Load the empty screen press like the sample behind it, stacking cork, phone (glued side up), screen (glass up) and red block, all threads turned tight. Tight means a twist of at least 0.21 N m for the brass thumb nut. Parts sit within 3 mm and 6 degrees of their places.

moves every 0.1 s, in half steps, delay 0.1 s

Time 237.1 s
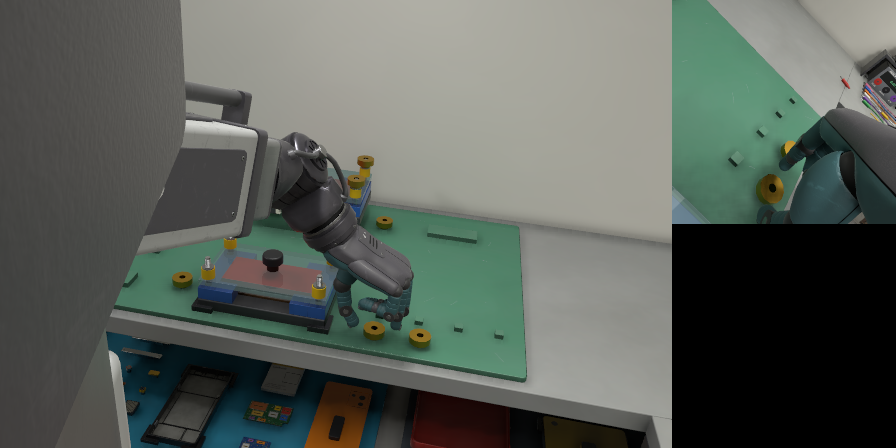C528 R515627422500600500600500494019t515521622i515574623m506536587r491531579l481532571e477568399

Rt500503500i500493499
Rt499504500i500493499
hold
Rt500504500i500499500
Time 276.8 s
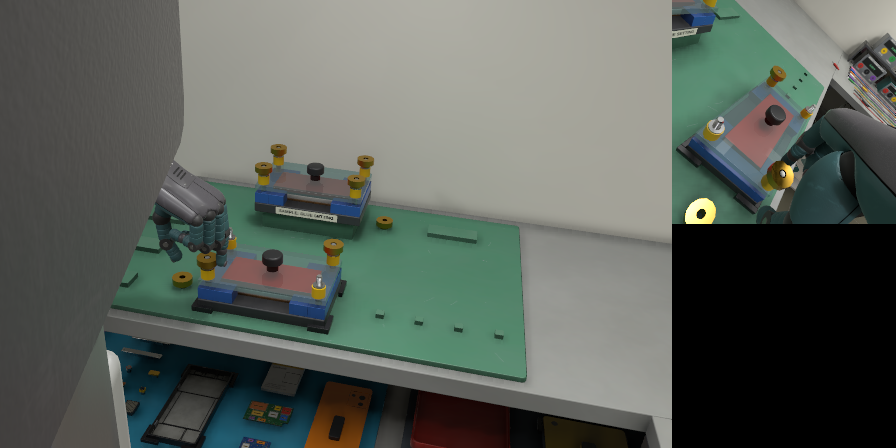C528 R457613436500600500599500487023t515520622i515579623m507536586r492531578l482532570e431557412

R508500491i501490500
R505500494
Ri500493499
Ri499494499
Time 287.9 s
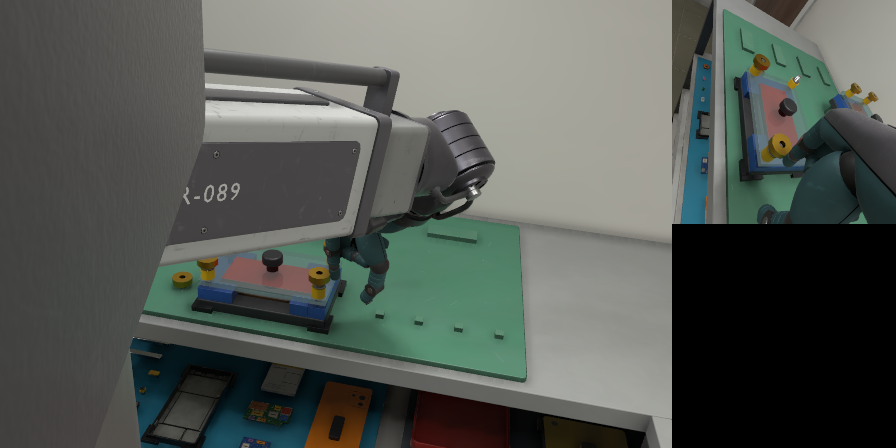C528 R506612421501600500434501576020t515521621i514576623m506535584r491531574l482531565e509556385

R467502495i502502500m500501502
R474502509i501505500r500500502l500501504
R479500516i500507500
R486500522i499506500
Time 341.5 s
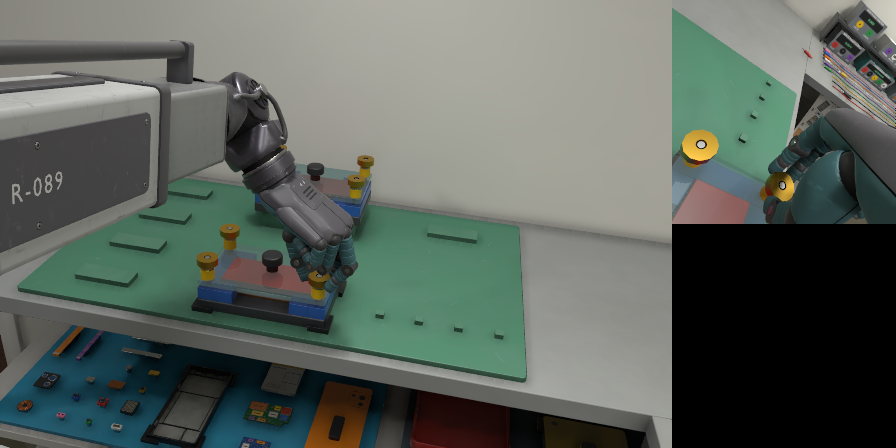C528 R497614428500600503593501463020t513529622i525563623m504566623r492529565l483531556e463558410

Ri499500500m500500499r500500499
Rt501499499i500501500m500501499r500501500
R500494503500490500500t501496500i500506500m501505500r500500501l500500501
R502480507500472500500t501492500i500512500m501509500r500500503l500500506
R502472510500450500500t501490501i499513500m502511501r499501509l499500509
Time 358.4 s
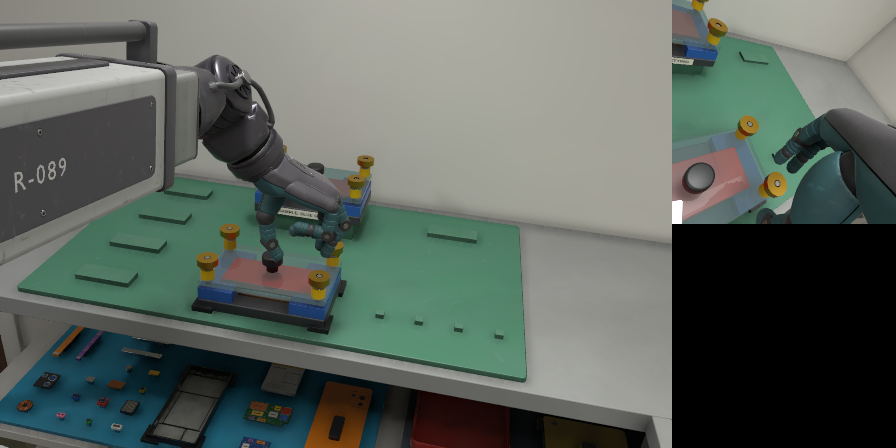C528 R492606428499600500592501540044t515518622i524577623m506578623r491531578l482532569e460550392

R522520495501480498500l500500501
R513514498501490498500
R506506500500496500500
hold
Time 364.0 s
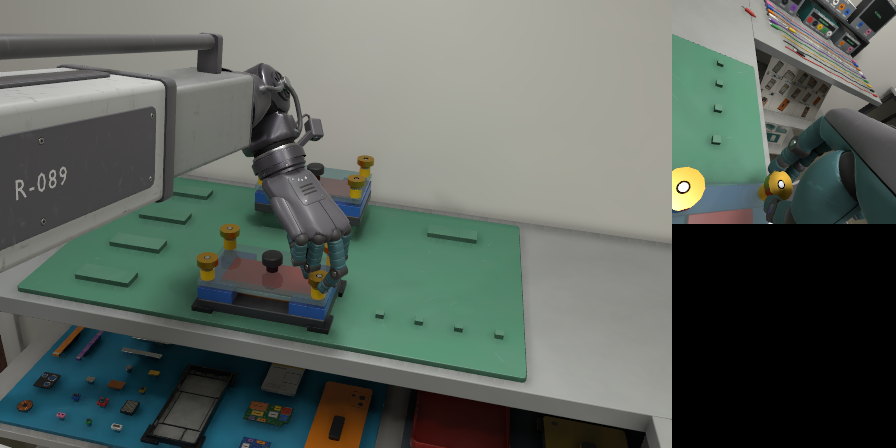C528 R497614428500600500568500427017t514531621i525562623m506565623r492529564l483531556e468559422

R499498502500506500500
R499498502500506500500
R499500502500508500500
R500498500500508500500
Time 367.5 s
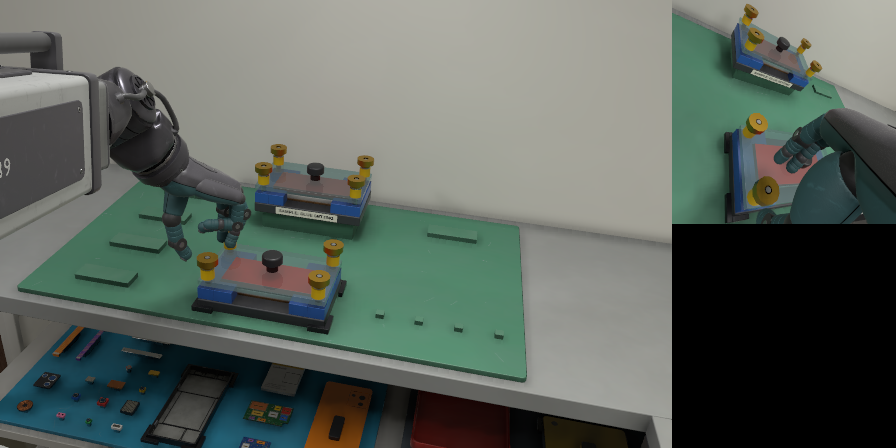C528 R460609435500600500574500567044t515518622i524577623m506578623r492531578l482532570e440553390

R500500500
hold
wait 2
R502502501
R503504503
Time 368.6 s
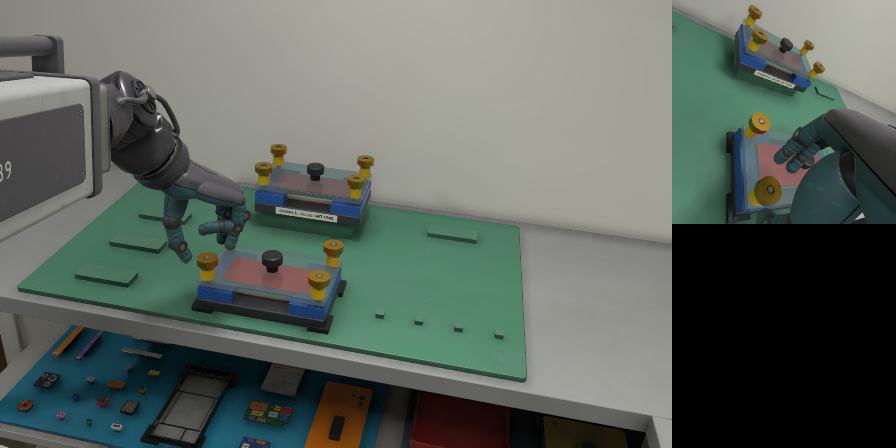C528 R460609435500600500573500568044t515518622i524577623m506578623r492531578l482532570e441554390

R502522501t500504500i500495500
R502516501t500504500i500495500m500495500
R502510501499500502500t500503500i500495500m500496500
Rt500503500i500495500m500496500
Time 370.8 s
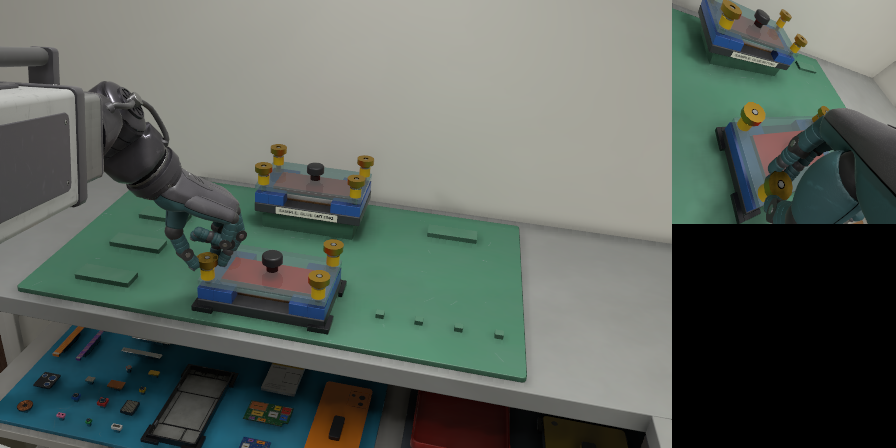C528 R460614435500600500589500546018t514531621i525562623m507566623r492528568l483530559e437558395

R502500501499534502500
R500500500499534502500t505521492i497488497m498486494r500501498l501501499
R500500500498534499500t505517494i497491498m498488495
R500500500498536499500r499501498
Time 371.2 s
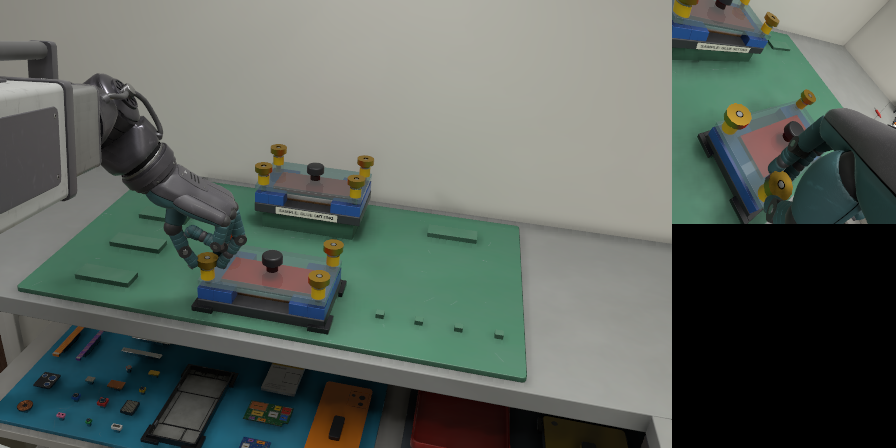C528 R460614436499600500597500525018t514531621i525562623m507566623r492528566l483531558e434558401

R500500500499538502500t505520492i497488497m500488495r499500498
R500500500499532502500t506522491i497487496m500487495
R501500498500524500500t508525490i497486496m500485494
R501500498500520500500
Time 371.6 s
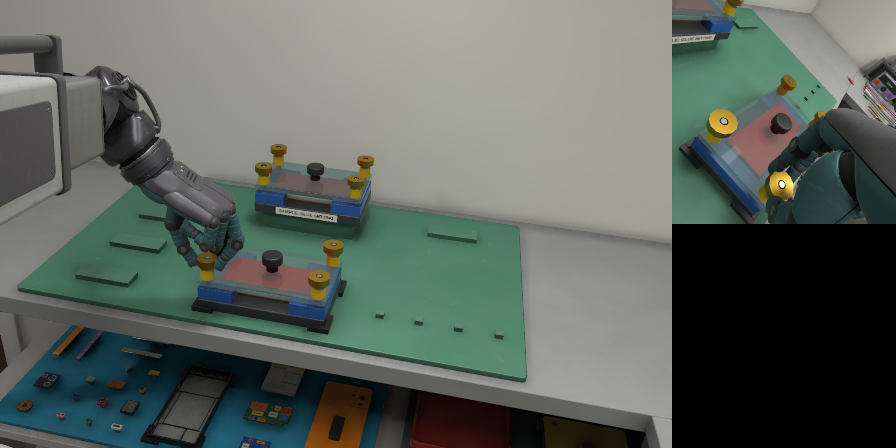C528 R460614436500600500600500498017t511531621i525562623m506565623r492528564l483531556e433558408

R500500497499520502500t510525490l500500501
R500500497499516502500t511525489
R500500497500510500500
R500500497500508500500t513524490i495486496m499484493
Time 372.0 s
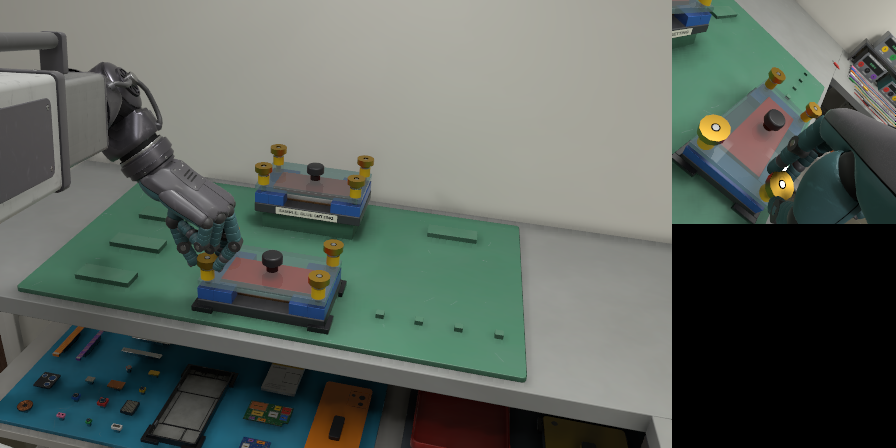C528 R460614436500600500599500485016t510532621i526562623m506565623r492528564l483531557e433558412

R500500500500500500500
hold
Rt515525489i496484495
hold
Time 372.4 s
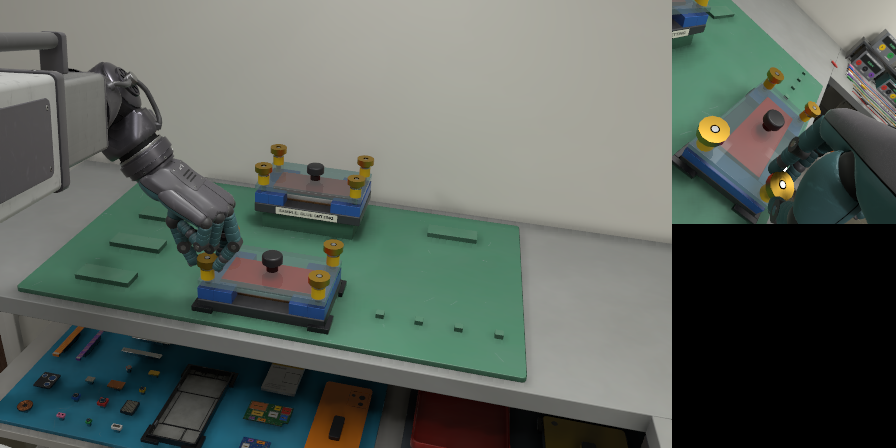C528 R460614436500600501599500484017t510532621i525563623m506565623r492528564l483531557e432558412

hold
Rt514524490i496485496
Rt508512496i498493498m500492497r500500499
R500502500t499500500i499500500m500501500r500500499l499500500
Ri500501500r499500500l499500500
R500500500t500499500r499500500l501500500
Rt501499500i500500499m500500499r501500500l501500500
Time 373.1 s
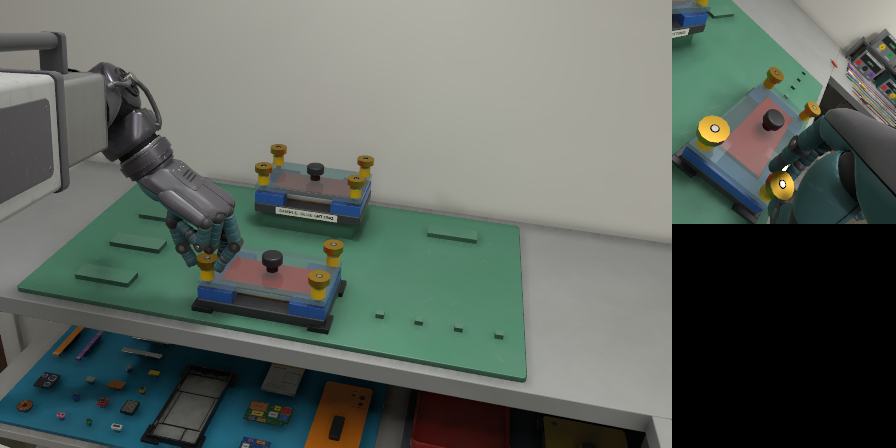C528 R460614436500600501599500484021t509530621i525565623m506567623r491528564l482531556e432558412

R503498500t501498500i500500499m500501500r501500500
R510478503500496500500t502494500i500504500m500505500r500500501l500500502
R526456509500488500500t503492500i499509500m500508500r500500505l500500508
R561456518500472500500t504490500i499511500m500510499r499502509l501499508
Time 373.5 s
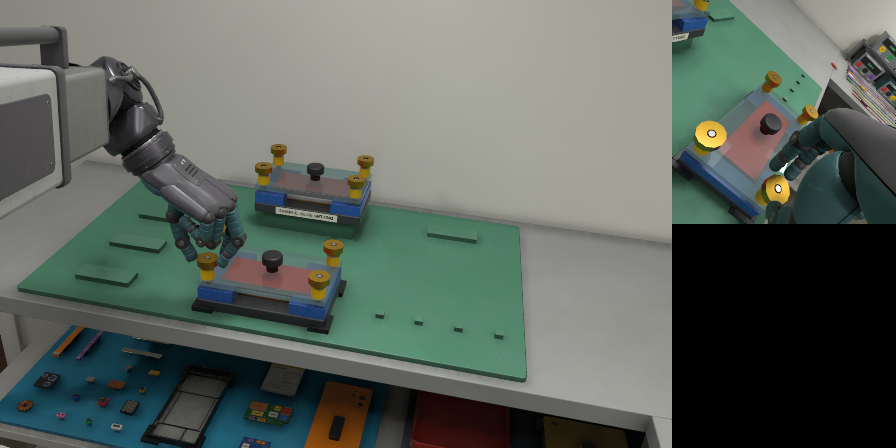C528 R461612436500600501599500485025t510527621i525566623m506569623r492528565l482531557e433557412

R594472525500456500500l500500506
R609486530500450500500t502496500i499503500m501502500r500501503l500500505
R610496531500448500500r500501503l500500504
R600502528501452498500r500501503l500500504
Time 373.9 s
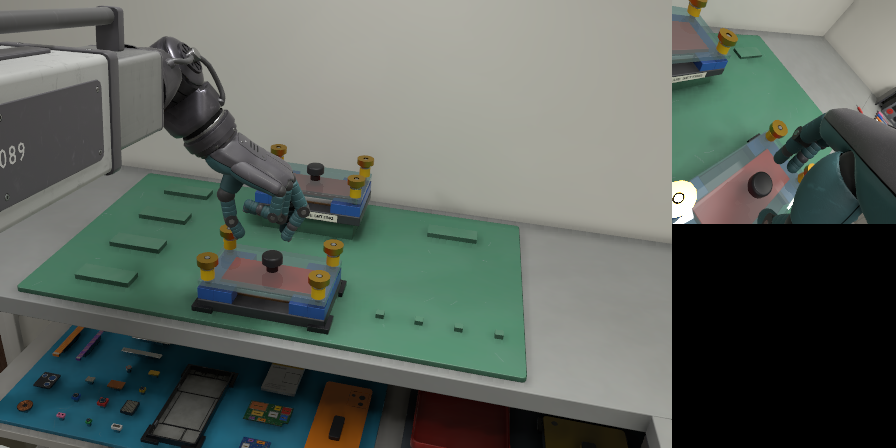C528 R480605441499600500599501517044t514518621i524577623m506578623r492530574l482531566e448551409

R587506524501460498500r500501503l500501502
R568510519501468498500r500501502l500501502
R552516516501476498500l500501502
R533518510501484498500l500501502
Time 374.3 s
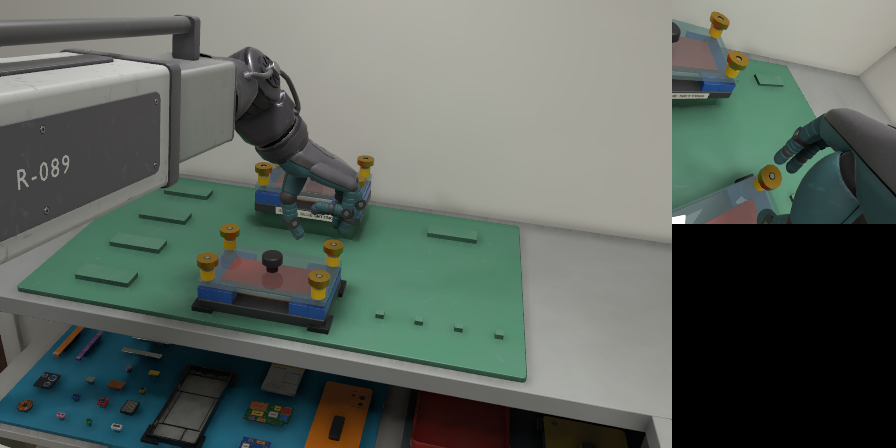C528 R497607446499600500590501543044t514518621i524577623m507577623r492531577l482531569e466552407

R518516507501490498500
R507510504
R502504501500500500500
hold
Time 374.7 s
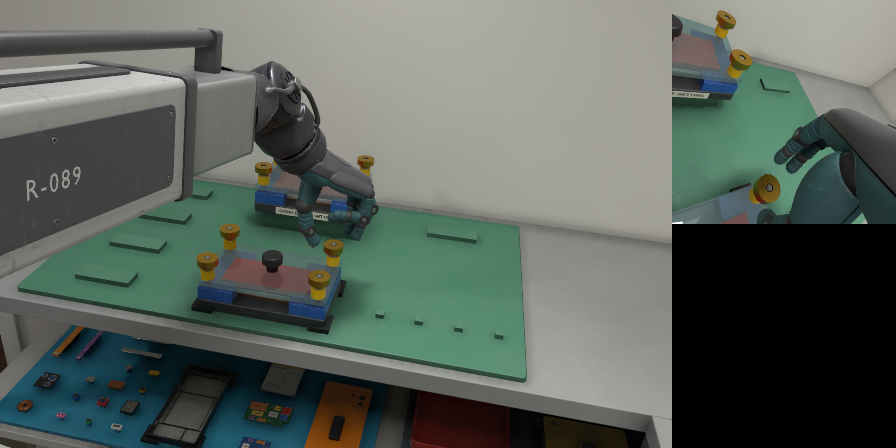C528 R501609447500600500587500549044t514518621i524577623m507577623r492532578l482532570e471554407

hold
R500512503t501501500i500499500m500498500
R502522504500502500500t501504500i500495500m500495500
R502524504m500495500
R500518503t500504500i500496500m500495500
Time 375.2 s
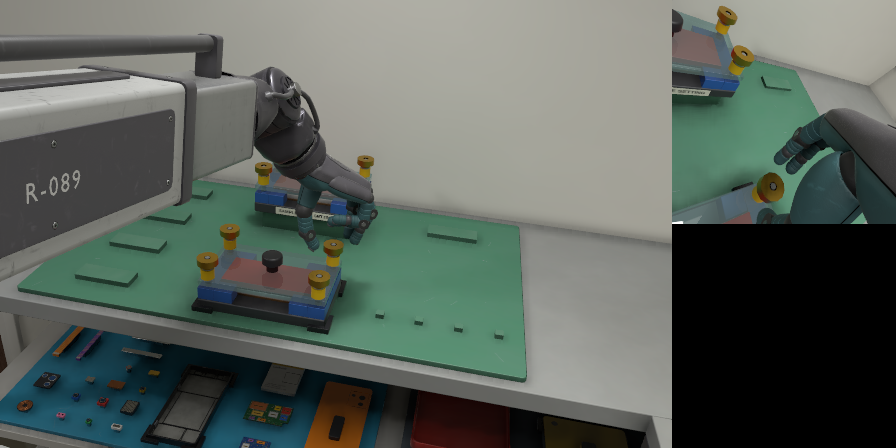C528 R501612447500600500588500548041t515519621i524575623m506575623r492532578l482532570e471556408

Rt500503500i500496500m500495500
Rt500503500m500495500
Rt500503500i500496500m500495500
Rt500503500i500496500m500495500
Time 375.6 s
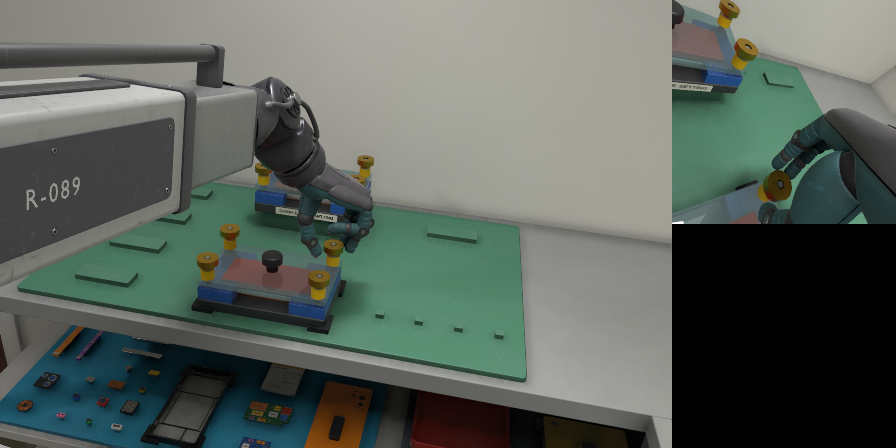C528 R501614447500600500588500548031t515523621i524570623m506569623r492532578l482532570e471558408

Rt500503500i500496500m500495500
Rt500504500i500496500m500499500
R499502502i500496500
Rt500504500i499500500
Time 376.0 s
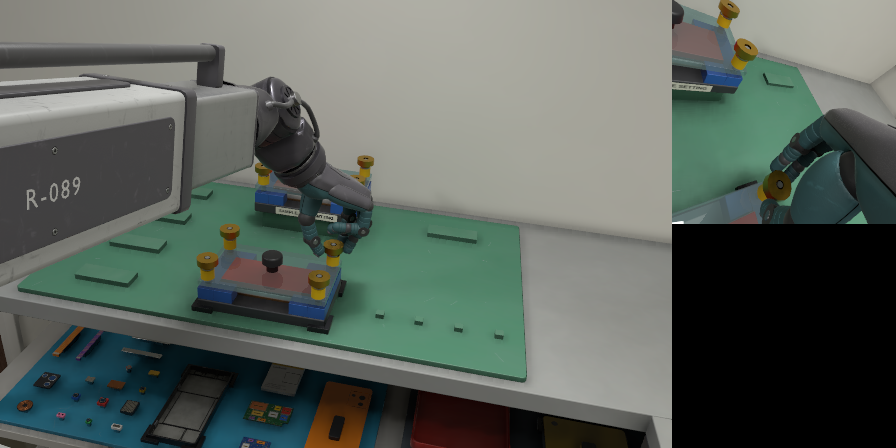C528 R501614447500600500588500548023t515526622i524565623m507565623r492532578l482532570e471558408

Rt500504499i499497499m500495498
Rt501514496i499492498m499490497r500499496l501500498
Rt503523491i498486496m499485494l502499496
Rt503524490i498486496m499485494r500499496
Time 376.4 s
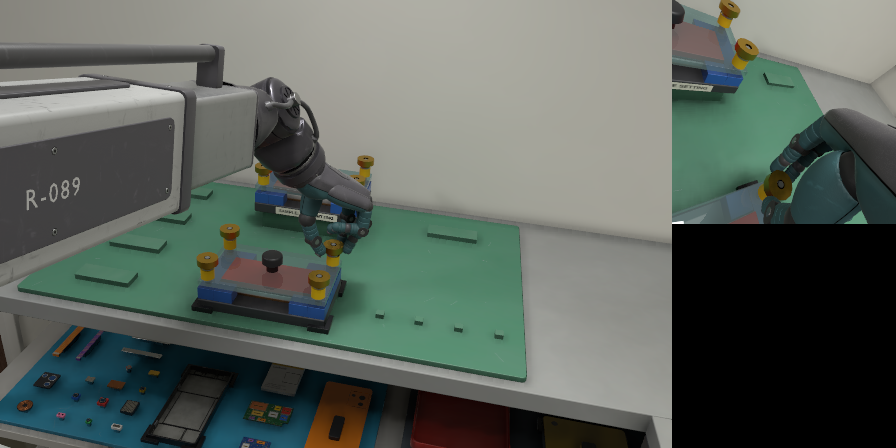C528 R501614448500600500588500548020t515529621i524564623m506564623r492531576l482532569e471558408

R500500500500502500500t503525490i498486496m499485494r500499496l502500496
R500500500500514500500r500499496l501499496
R502500501500526500500m500485494r500499496l501499496
R502500501498532499500r500499496l501499496
R500500500498534499500r500499496l501500497
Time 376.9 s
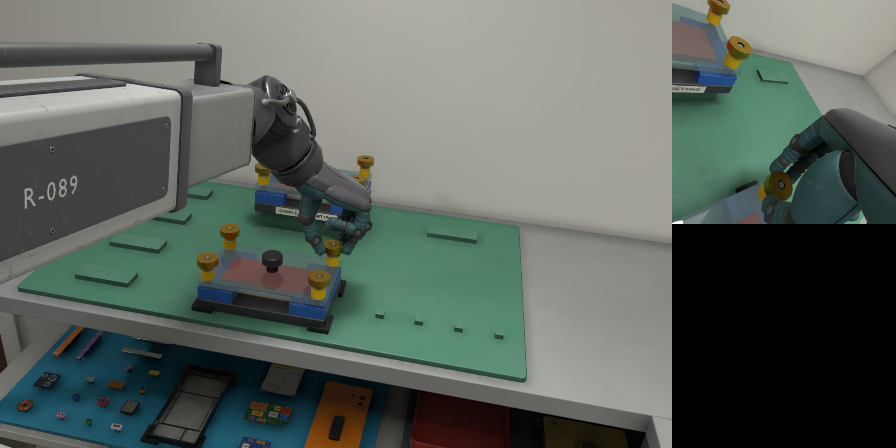C528 R501614448500600500591500542019t515530621i524563623m505564623r492530572l483531563e470558410

R500500500500534500500t502517494i499491498m499489495r500499496l501500497
R500500500500534500500r500499496
R500500500500534500500t503520493i498490498m499487495r500500496l500501498
R500500500500532500500t504522491i497489497m499485494
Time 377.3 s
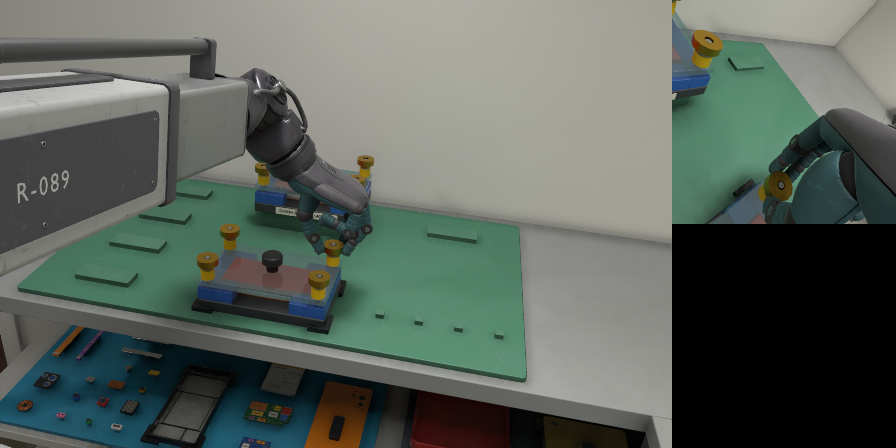C528 R501614448500600500599500515019t514529621i524563623m506564623r492529567l484530559e468559416

R500500500500528500500t505525490i497488497r499500497
R500500500499524502500m499484493
R498500499499520502500r500500498
R500500497500518500500
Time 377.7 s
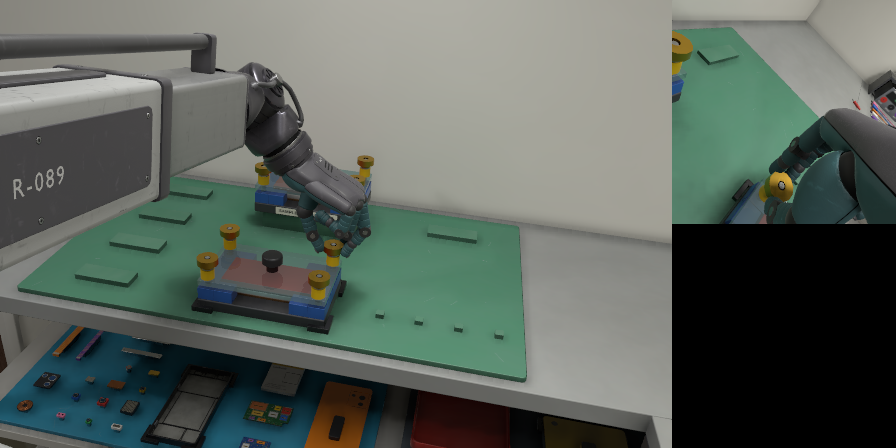C528 R501614448500600500600500494018t512530621i524562623m506564623r492529565l483531557e467559422

R500500497500514500500
R500500497499510502500
R498500496499508502500t509525490
R498500496500508500500
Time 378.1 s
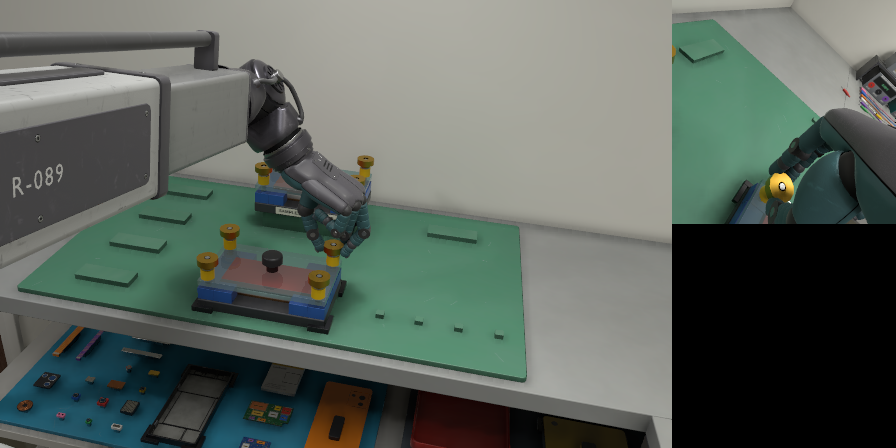C528 R501614448500600500599500485018t511530621i524561623m506565623r492529564l483531557e467559425

R498500496500508500500
R498500496499508502500
R498500496499506502500t510525490
R497500497500506500500
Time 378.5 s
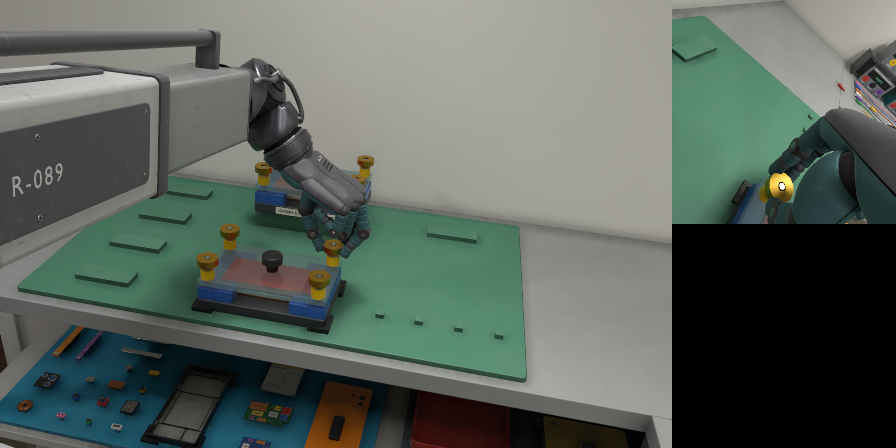C528 R501614448500600500598500480018t511530621i524561623m506565623r492529564l483531557e467559426

R497500497500508500500
R498500496499508502500
R500500497499508502500t511525489m500483492
R498500499500508500500
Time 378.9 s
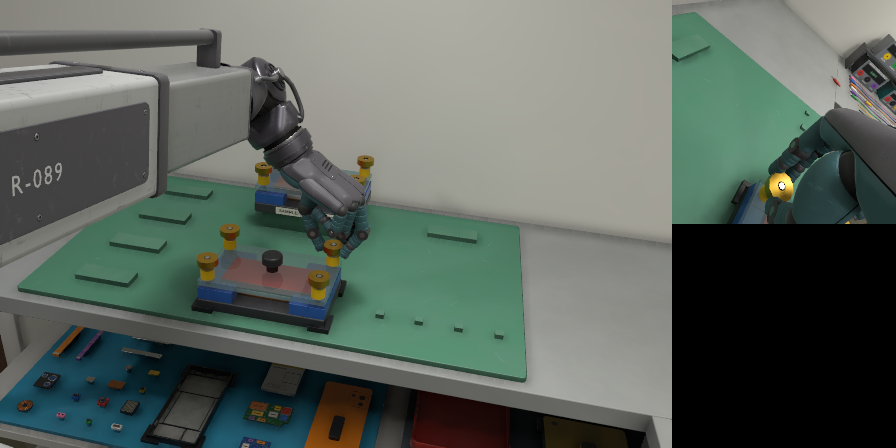C528 R501614448500600500597500475018t512530621i524561623m506565623r492529564l483531557e467559427

R498500499500512500500
R498500499499516502500
R498500499499520502500
R498500499500520500500
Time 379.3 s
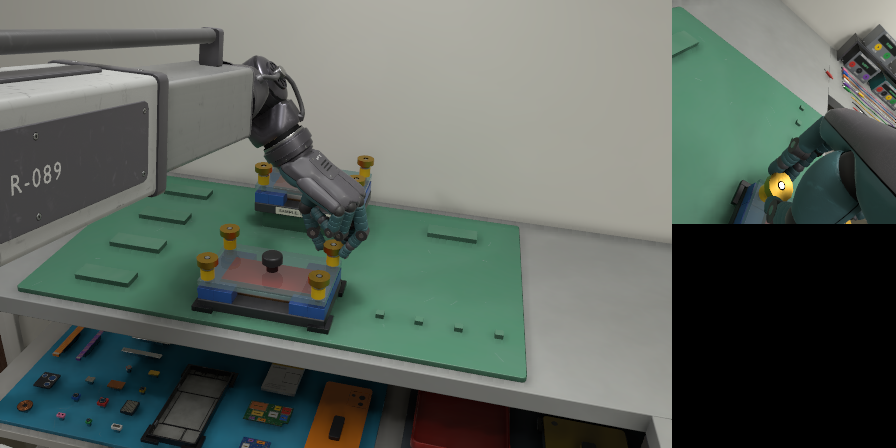C528 R501614448500600500595500469018t513530621i524561623m507565623r492529564l483531557e468559429

R500500497500520500500
R500500500500498500500
Rt512525489i497488496m498481492
hold
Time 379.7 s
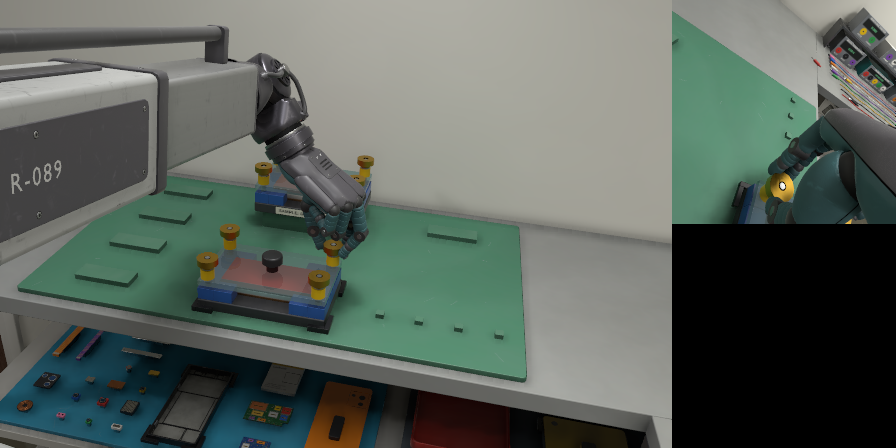C528 R501614448501600500592500460018t512530621i524561623m507565623r492529564l483531557e468559432

hold
hold
Rt510519493i498491498m499486495
Rt504507498i499497499m500495498r500500499
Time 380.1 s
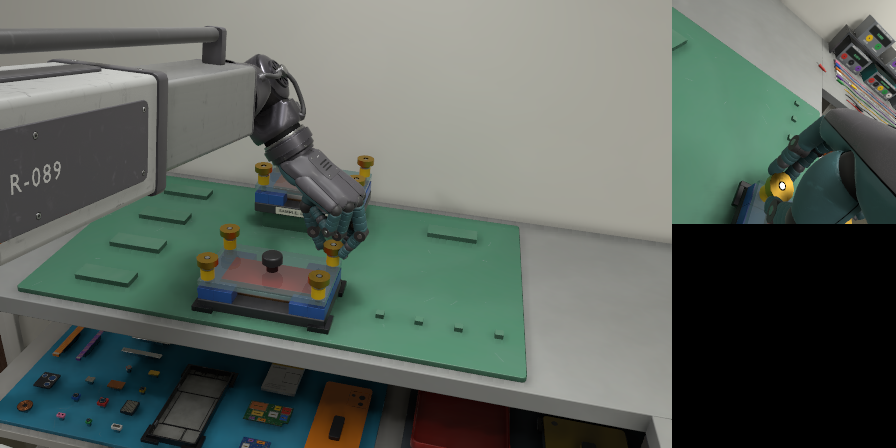C528 R501614448501600500593500462018t513530621i525561622m506565623r492529564l483531557e468559431

Rt500499500i499500500m500501500r500500499
Ri500501500r499500500
Rt500499500m500501500r499500500
R500498497500498500500i500501500r500500499
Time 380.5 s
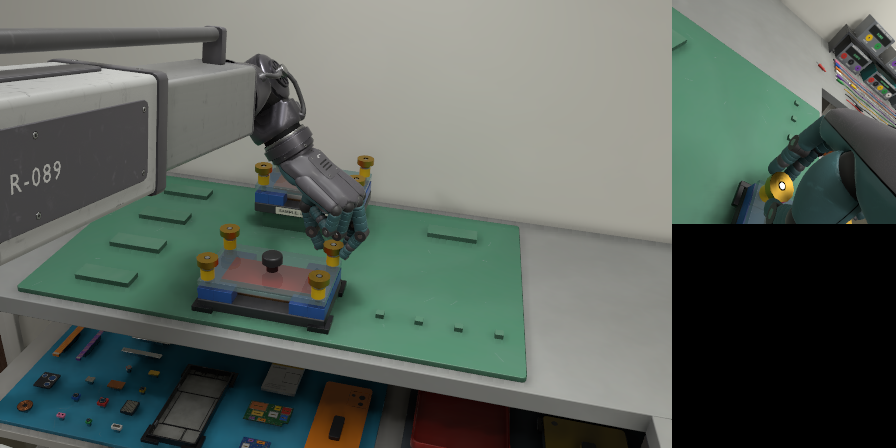C528 R501614448501600500593500462021t512528621i525563623m506567624r492529565l483531557e468559431

R496486486500486500500t501497500i499503500m500503500r500500499
R492474472500472500500t501494500i499507500m500506500r500500503l500500503
R488472456500452500500t502491500i499512499m500509499r500501507l500500505
R486480443499438502500i499511500m500508499r500501505l500501510
